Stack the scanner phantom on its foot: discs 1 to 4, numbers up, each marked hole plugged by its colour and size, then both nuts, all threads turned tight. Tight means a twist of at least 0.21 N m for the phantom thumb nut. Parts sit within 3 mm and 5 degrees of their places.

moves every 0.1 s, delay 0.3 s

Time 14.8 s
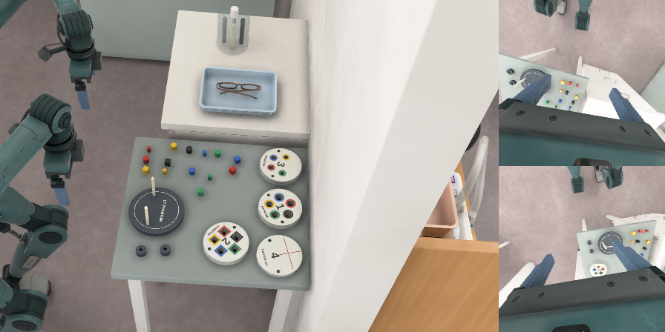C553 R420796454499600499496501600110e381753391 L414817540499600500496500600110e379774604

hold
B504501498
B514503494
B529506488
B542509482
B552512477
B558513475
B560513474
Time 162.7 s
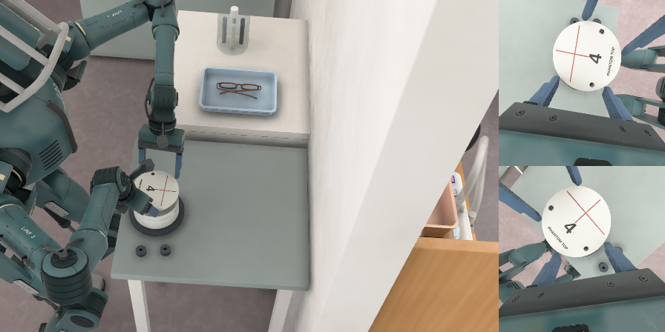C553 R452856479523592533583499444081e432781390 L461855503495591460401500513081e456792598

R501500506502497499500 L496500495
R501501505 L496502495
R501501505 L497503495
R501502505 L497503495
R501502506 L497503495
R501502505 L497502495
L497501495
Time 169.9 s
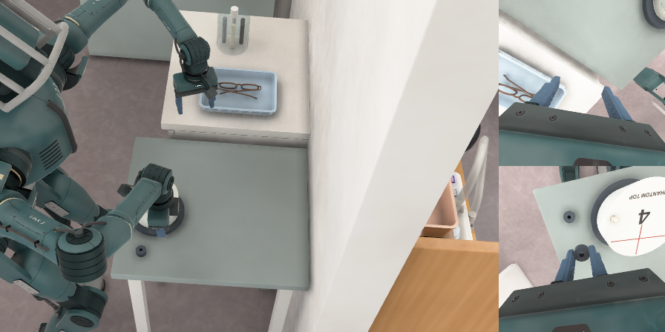C553 R465859465500600500488500599026e439776400 L482848556500600500405500468079e438786616

R488499524500467500500
R494503513500481500500
R498504505
R500504501
hold
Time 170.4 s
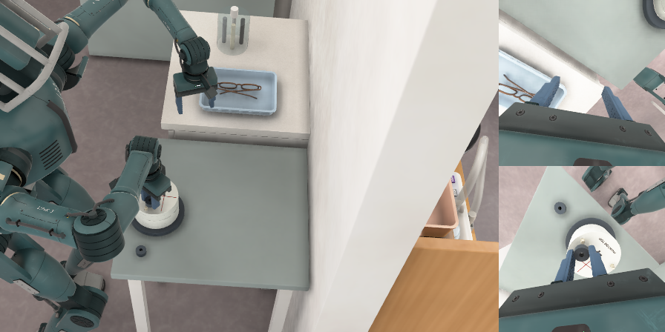C553 R457855481500600500419500559026e445777411 L482848556500600500405500468079e438786616

R500501499
hold
hold
hold
R498500497
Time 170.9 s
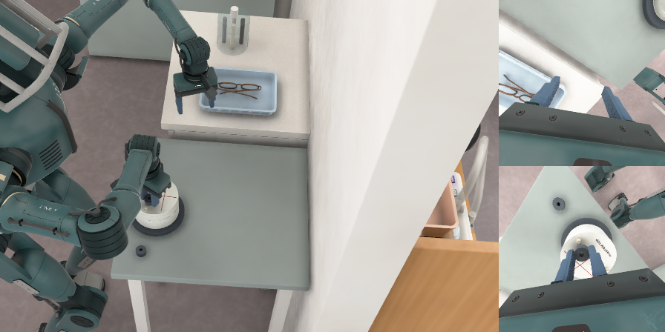C553 R457857483500600500416500555026e446778412 L482848556500600500405500468079e438786616

R496501493
R496501491
R496501491
R498502494
R499503498
R500504500
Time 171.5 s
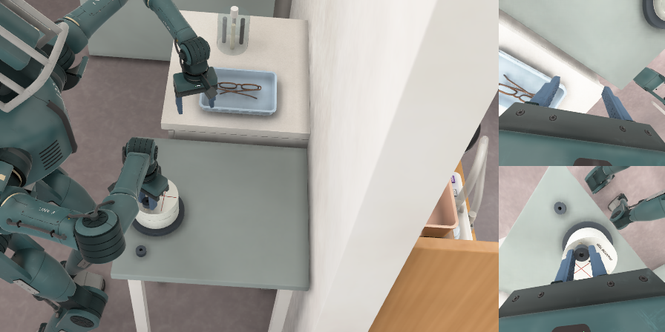C553 R456857480500600500416500555026e445778409 L482848556500600500405500468079e438786616

R500504500
R500504500e501500502
R500503500e500497501
hold
hold
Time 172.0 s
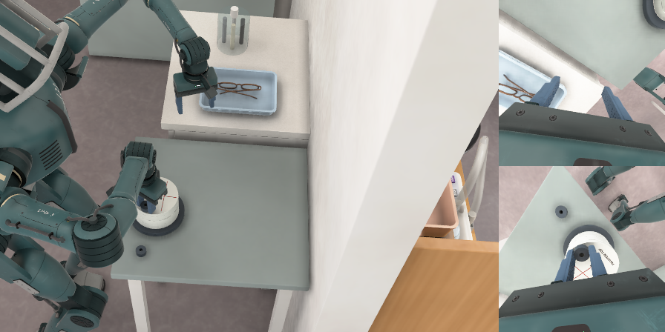C553 R455858479500600500416500555026e445778408 L482848556500600500405500468079e438786616

L500500500
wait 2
R500502500500524500500
R500502500500548500500
R500502500500558500500e499493503
R500502500501560501500
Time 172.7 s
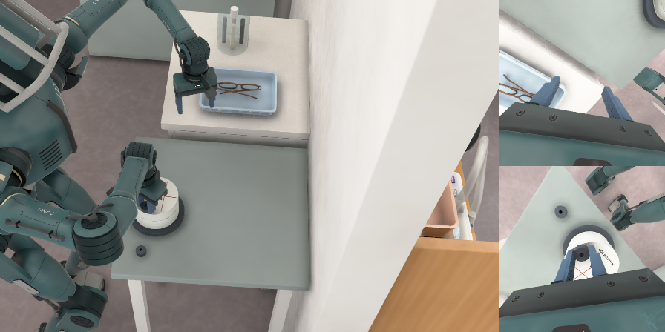C553 R455859479500600500418500558026e445778409 L482848556500600500405500468079e438786616

R500502500501560501500e499493505
R500502500501560500500
R500502501501561500500
R500502501501560500500e498491505
R500502501501560500500
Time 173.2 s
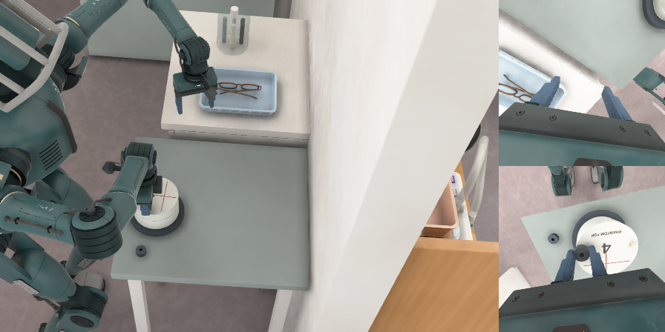C553 R455859478500600500511500599026e444774410 L482848556500600500405500468079e438786616

R500502501501560500500e498490506
R500502502501560500500
R501502502501559500500e498490507
R501502502502560500500
R501502502501560499500
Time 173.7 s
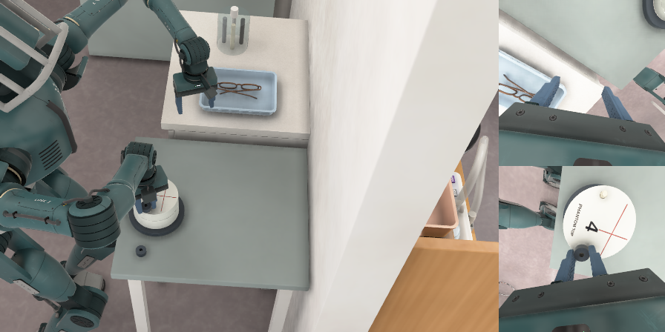C553 R455859478500600499593501536026e443769413 L482848556500600500405500468079e438786616

R501502502501560499500e496486510
R501502502501559499500
R502502502501560499500
R502502502501560499500e495485513
R502502502501560499500
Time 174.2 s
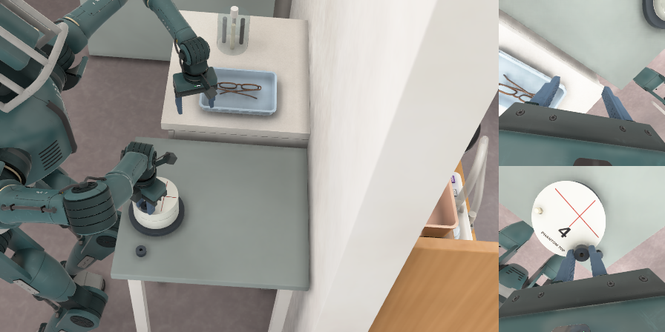C553 R455859478499600499575500434026e441763417 L482848556500600500405500468079e438786616

R502502502501560499500
R502502501501560499500e492483518
R502502501501560499500
R502502501501560500500
R502502501501556500500
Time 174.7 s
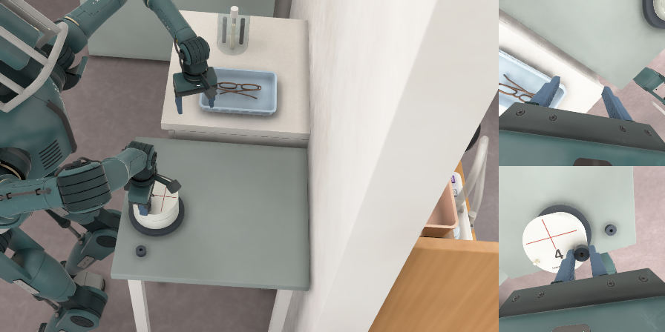C553 R454859478499600499477499403026e439756423 L482848556500600500405500468079e438786616

R502502501500536499500
R502502501500514499500
hold
hold
R502502500501500499512
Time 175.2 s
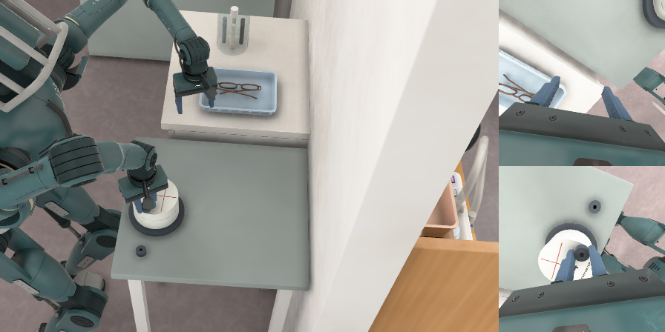C553 R455859479499600499411499454026e435748432 L482848556500600500405500468079e438786616

hold
hold
hold
hold
R500500501500500500500
R499499501500496500500
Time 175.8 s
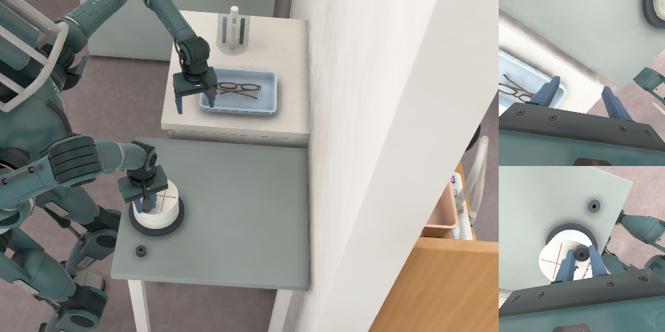C553 R455859479499600500411499455026e435748432 L482848556500600500405500468079e438786616

R500499500500476500500
R500499499500454500500
R501499499500444500500
R500500500499442499500
R500500500499441499500
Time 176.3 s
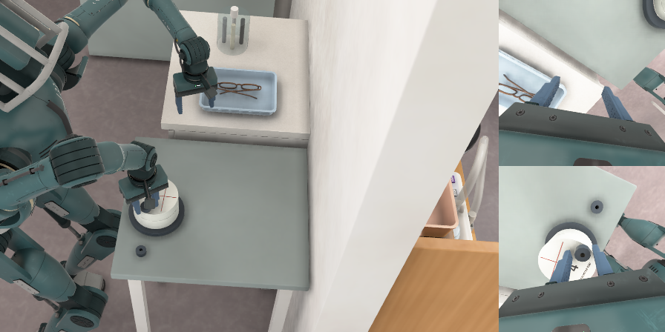C553 R455859479500600500418500442038e435749431 L482848556500600500405500468079e438786616

R500500500500441500500e506514486
R500500500500441500500
R500500500500441500500
R500500500500440500500
R501500499500440499500e504512491
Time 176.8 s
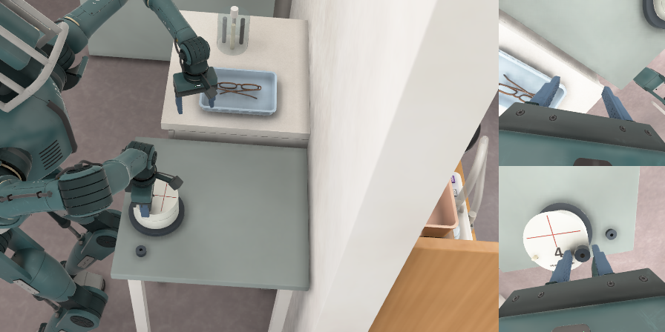C553 R455859479500600500511500401038e440758421 L482848556500600500405500468079e438786616

R500501499500441499500
R499500500499442500500
R500501500499441500500
R501500500500441500500e502510494
R500500500500441500500
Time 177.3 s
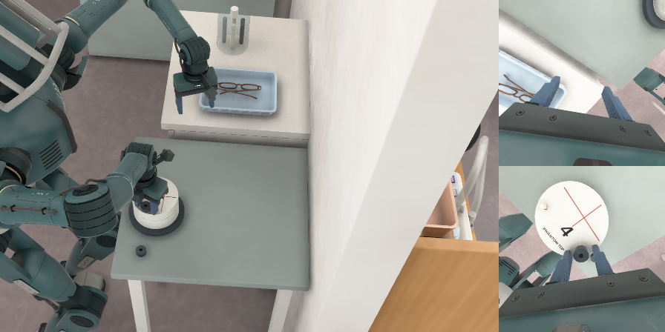C553 R455859478500600500593500464038e442765415 L482848556500600500405500468079e438786616

R499500500500441500500
R500500500500441500500e502509495
R500500500500441499500
R500500501500441499500
R500500500499441500500e502508497
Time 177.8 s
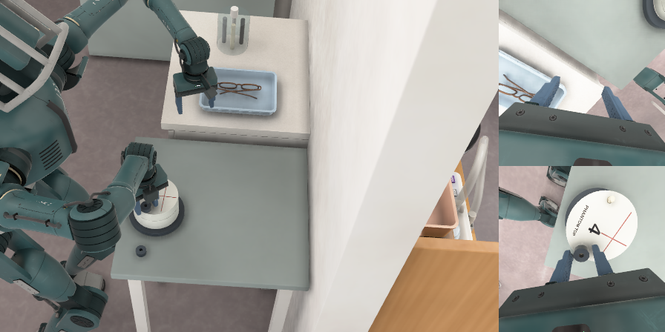C553 R455859479500600500575500566038e443772411 L482848556500600500405500468079e438786616

R500500500499441500500
R500500500500441500500
R500501500500441500500e501507497
R500500499500445499483
R500500500500465499500
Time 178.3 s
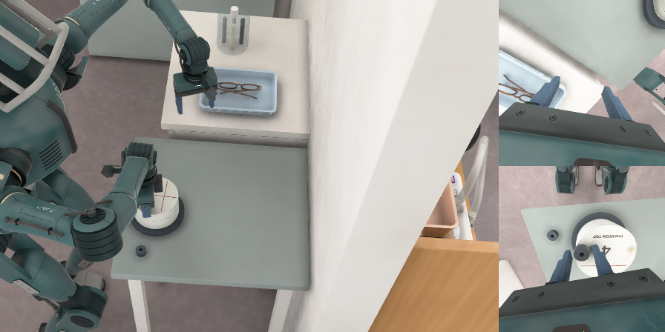C553 R455859479500600500476500597038e444776409 L482848556500600500405500468079e438786616

R500500500500487500500
hold
R501500500499504500500
R501500500499525500500
R501500500500546500493e499492503
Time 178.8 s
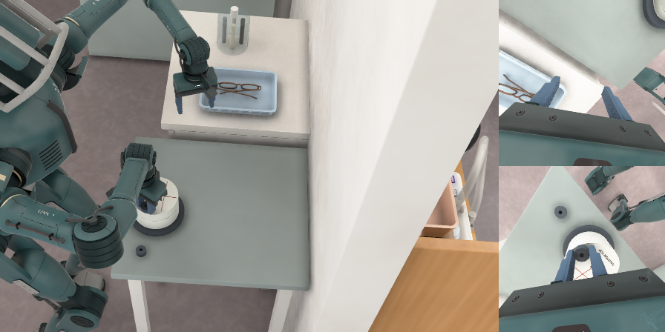C553 R455859479500600501416499555027e445779408 L482848556500600500405500468079e438787616

R501500500500557500504
R501500500500559500500
R501500500501559500500e498491504
R501500500501560500500
R501500500501560500500
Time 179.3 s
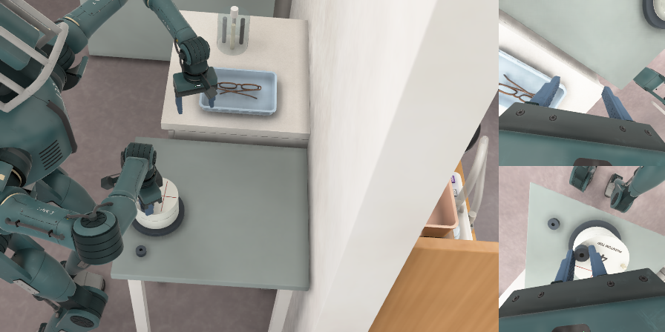C553 R455859479500600500458500591026e444777409 L482848556500600500405500468079e438786616

R501500500501560500500e498491505
R501500501501559500500
R501500501501559500500
R501500501501559500500e497489505
R501500501501559500500
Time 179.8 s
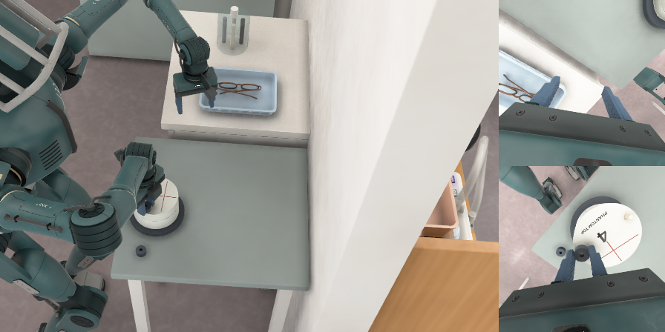C553 R455859478500600499562500579026e444772411 L482848556500600500405500468079e438786616

R501500501501559500500
R501500501501559499500e496487507
R501500501501559499500
R501500501501559500500e495486509
R501500501501560499500
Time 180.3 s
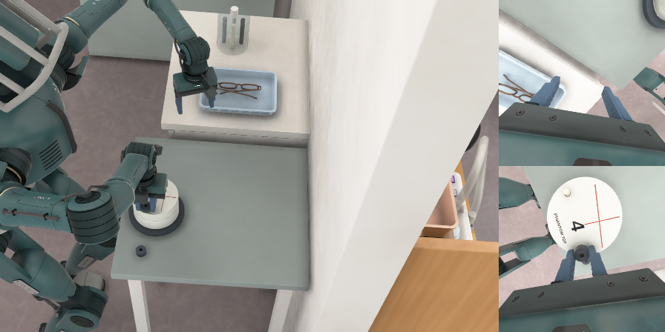C553 R455859478500600499598500482026e443767414 L482848556500600500405500468079e438786616

R501500501501559499500
R501500501501559499500
R501500501501559500500e493483515
R501500501501559500500
R501500501501559499500
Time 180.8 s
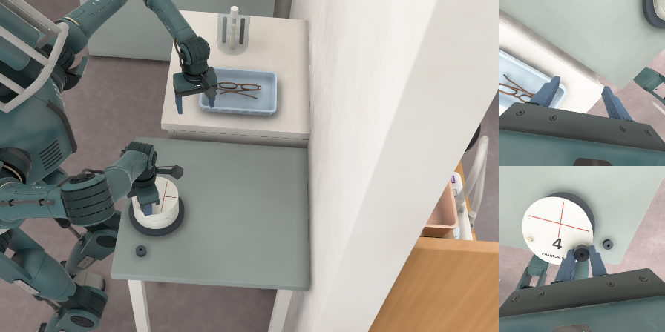C553 R455859478499600499529499404026e440760420 L482848556500600500405500468079e438787616

R501500501501559499500
R501500501501555499500
R501500501501535499500
hold
hold
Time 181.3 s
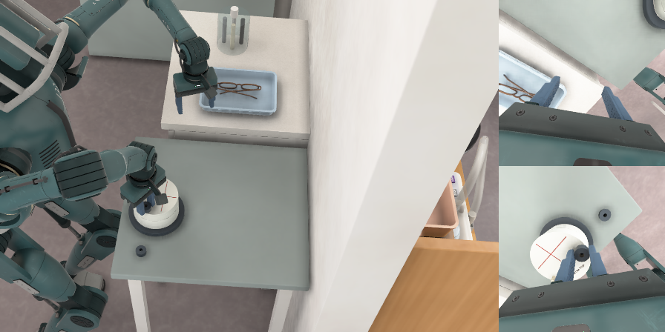C553 R455859478499600499429499430026e437751428 L482848556500600500405500468079e438786616

hold
R501500501501500499512
hold
hold
R500500499
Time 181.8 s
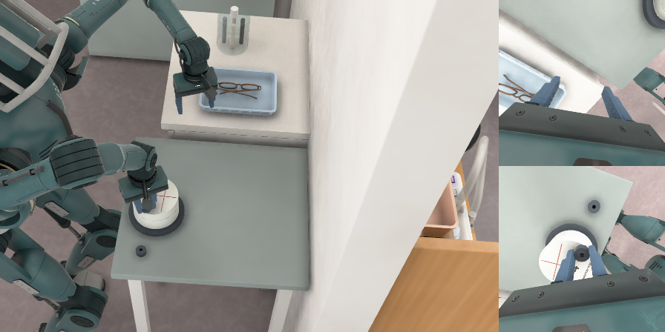C553 R455859478499600500411499455026e435749432 L482848556500600500405500468079e438786616

R500500499499487500500
R500500500499463500500
R500500500500447500500
R500500499500441500500
R500500499499442500500
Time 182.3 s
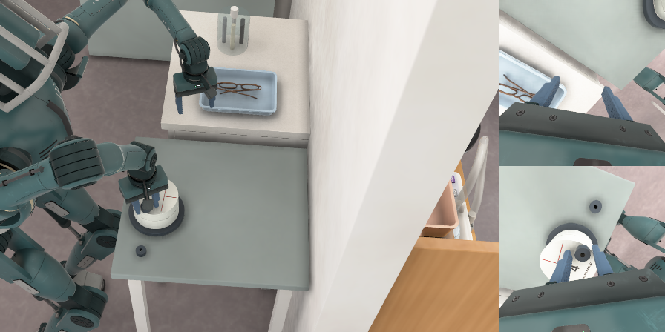C553 R455859479500600500414500449038e435749431 L482848556500600500405500468079e438786616

R500500500499441500500
R500500501500441500500e506514488
R500500500500441500500
R500500500500441499500
R500501500500441499500
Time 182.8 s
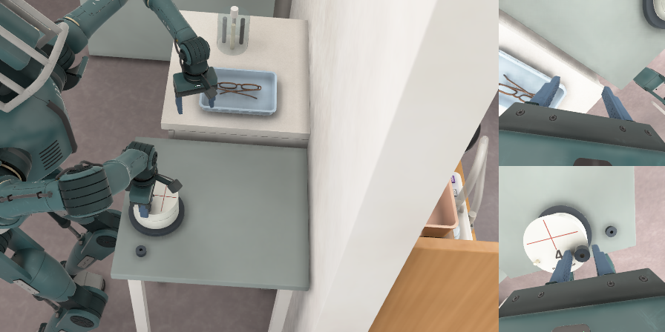C553 R455859478500600499501499400038e440758421 L482848556500600500405500468079e438786616

R500501500500441500500e504512492
R500500500500441500500
R500500500499441500500
R500500500499441500500e503510495
R500500500500441500500
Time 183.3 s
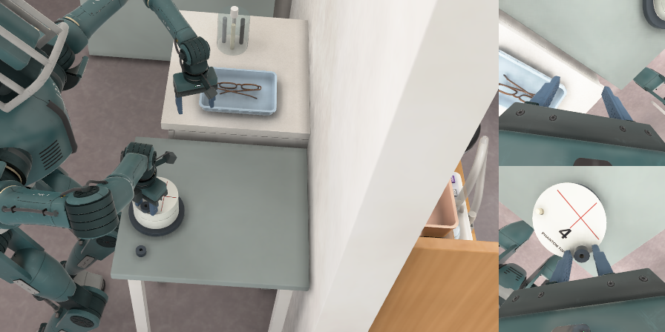C553 R455859479500600500589500455038e442766415 L482848556500600500405500468079e438786616

R500500500500441500500
R500500500500441499500e501507495
R500500500500441500500
R500500500499441500500
R500500500499441500500e502509496
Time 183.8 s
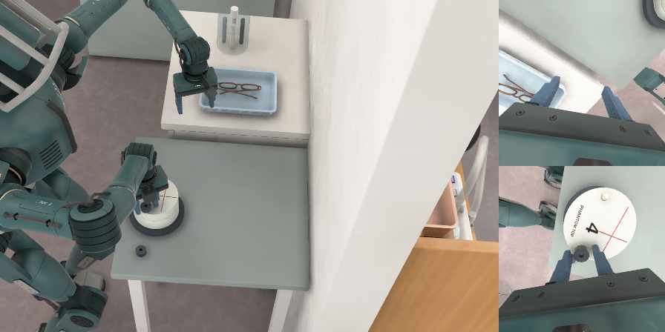C553 R455859479500600500581500558038e444772412 L482848556500600500405500468079e438786616

R500500500500441500500
R500500500500440500500e501506496
R500501500500440500500
R500500500500441499500
R500500500500454499483
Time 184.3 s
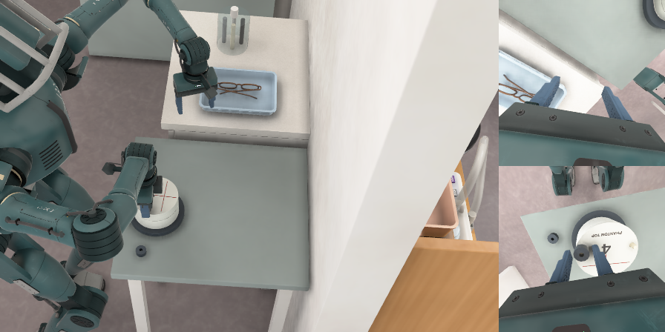C553 R455859479500600500486500599038e444776409 L482848556500600500405500468079e438787616

R500500500500477500500e500500501
hold
hold
hold
R500500499499500500493
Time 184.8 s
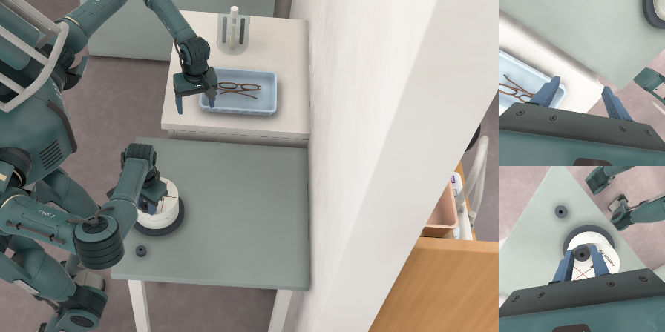C553 R455859479500600501416499554027e445779408 L482848556500600500405500468079e438786616

R500500499499513500504
R501500499500536500500
R501500500500553500500
R500500500500559500500e499491504
R500500500500560500500
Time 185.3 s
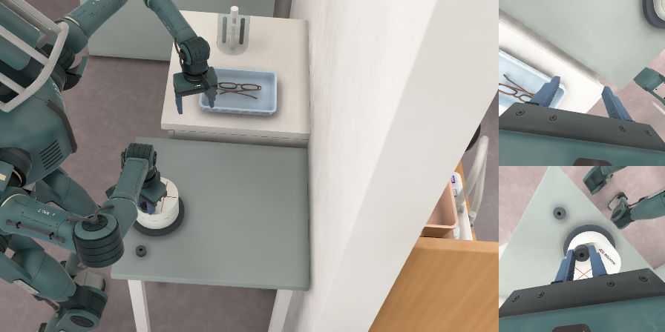C553 R455859479500600501424500565026e445779408 L482848556500600500405500468079e438786616

R500500500500559501500e498490503
R500500500501559501500
R500500500501559500500
R500500500501559500500e498491504
R500500501501559500500
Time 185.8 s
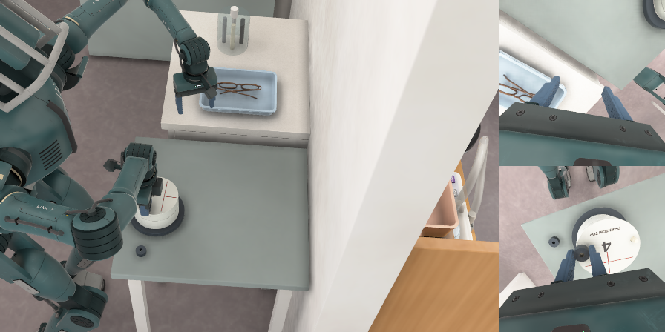C553 R455859478500600500521500598026e444775410 L482848556500600500405500468079e438786616

R500500501501559500500
R501500501501559500500e497490505
R501500501501559500500
R501500501501560500500
R501500501501560499500e497488507
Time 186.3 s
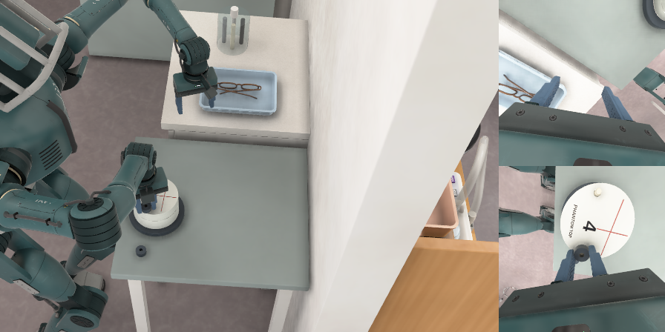C553 R455859478500600499596500527026e444771413 L482848556500600500405500468079e438786616

R501500501501559499500
R501500501501559499500e495486509
R502500501501559499500
R502500501501559499500
R502500501501559499500e494484512
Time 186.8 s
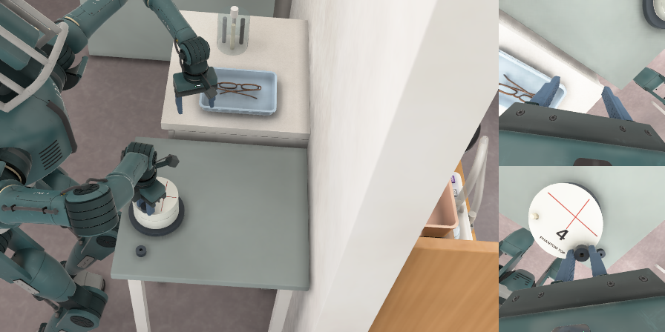C553 R455860478499600499568500427026e442765416 L482848556500600500405500468079e438786616

R502500501501560499500
R502500501501559499500
R502500501501558499500
R502500501501559499500e490481520
R502500501501546499500
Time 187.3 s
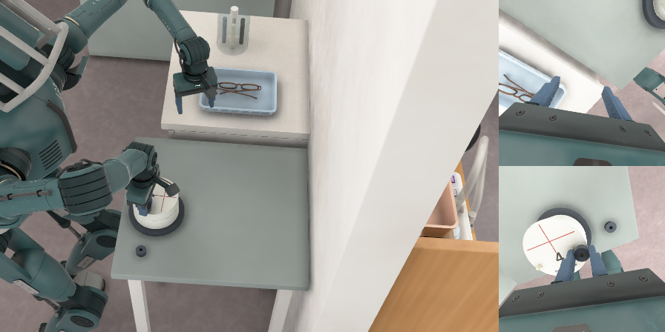C553 R455860478499600499467499406026e439757423 L482848556500600500405500468079e438786616

R502500500501523499500
hold
R501500500500501499500
hold
hold
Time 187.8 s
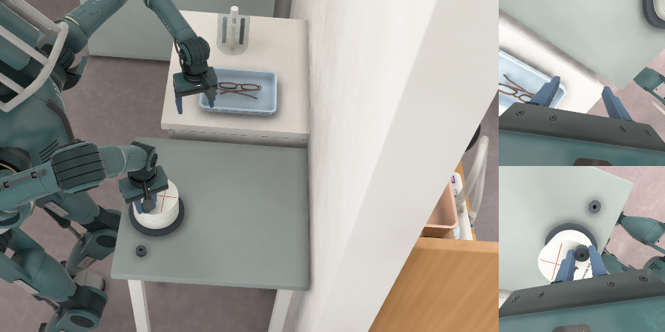C553 R455860478499600500411499453026e436750430 L482848556500600500405500468079e438786616

R501500500500499499512
hold
R501500500
hold
R500500500500487500500
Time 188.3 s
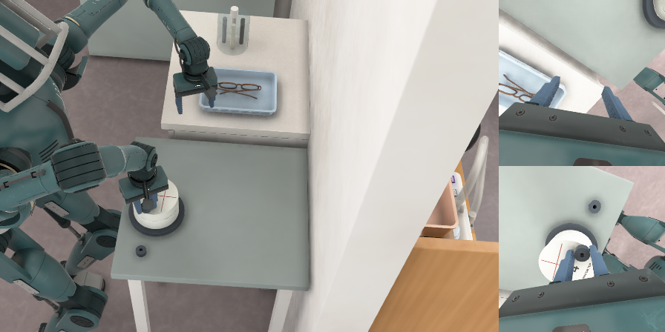C553 R455860479499600500411499454034e436750430 L482848556500600500405500468079e438786616

R500500500500464500500
R500501500500447500500
R500500500500442500500
R500500500500441499500
R500500500500441499500
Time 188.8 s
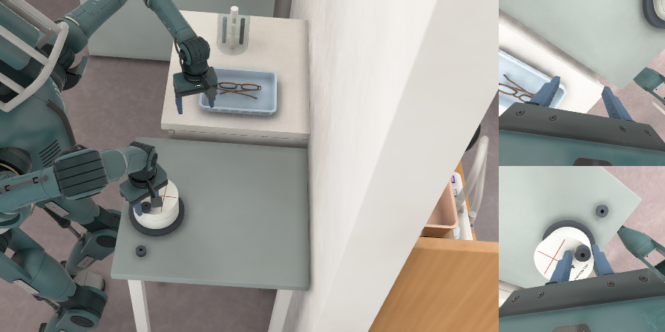C553 R455860479500600500432500426038e437752428 L482848556500600500405500468079e438786616

R499501500499441500500e506514489
R500500500499441500500
R500500500500441500500
R500500500500441500500e503512491
R500500499500441499500
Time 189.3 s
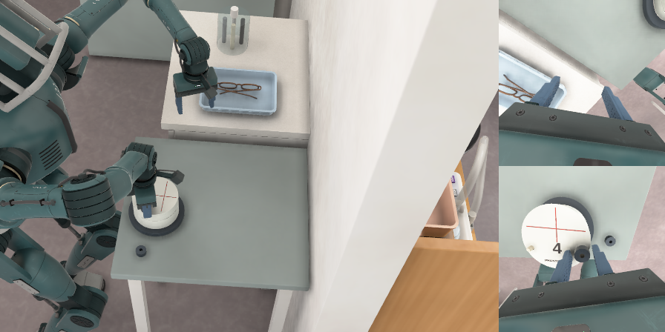C553 R455860479500600500534500406038e441761419 L482848556500600500405500468079e438786616

R500500500500441499500
R500500500500442500500e503510494
R500501500499441500500
R500500500499441500500
R500500500500440500500e502510495
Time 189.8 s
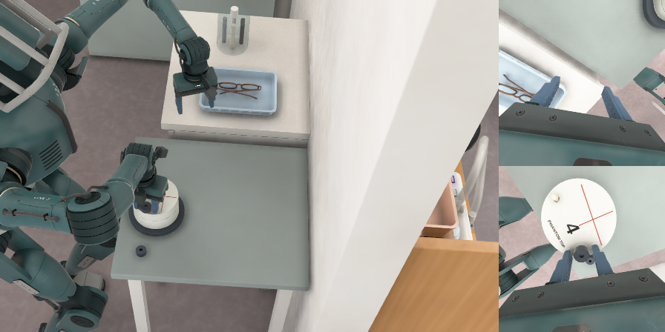C553 R455860479500600500599500487038e443768414 L482848556500600500405500468079e438787616

R500500500500441500500
R500500500500441500500
R500500500500441500500e502509497
R500500500500441499500
R500500500500441499500
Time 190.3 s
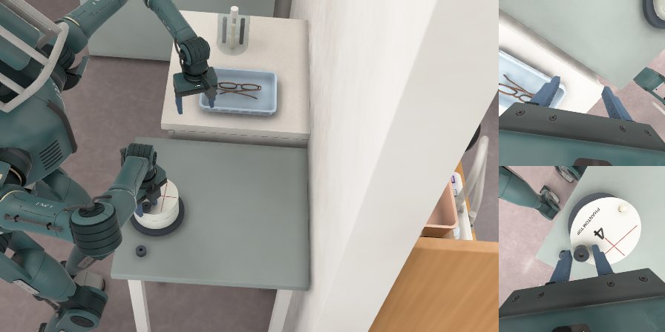C553 R455860479500600500558500582038e444773411 L482848556500600500405500468079e438786616

R500500500499441500500e501505497
R500500500499441500500
R500500500499441499500
R500501500500454500483
R500500500500477500500
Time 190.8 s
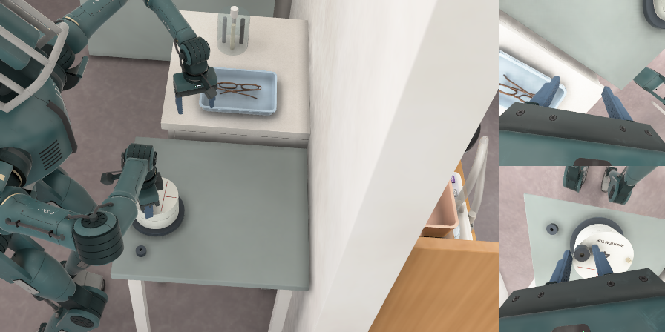C553 R455860479500600500454500589038e445777409 L482848556500600500405500468079e438786616

hold
hold
R500500500500514500500e499494501
R500500500500537500493
R500500500500553500504
